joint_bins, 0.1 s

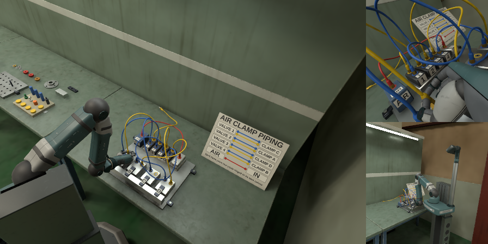R joints 80 58 140 -85 76, 176 -441 78, 69 -57 -44, -65 -76 -4, 1, tips 16 35 106, 18 55 109, 7 46 62. Torso joints 700. Base. Camera -627 -119 1156, 54 -48 -70, -59 -80 9

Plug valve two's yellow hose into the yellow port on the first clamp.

129 122 129 139 121 0 128 127 128 128 129 128 128 128 128 128 128 128 128
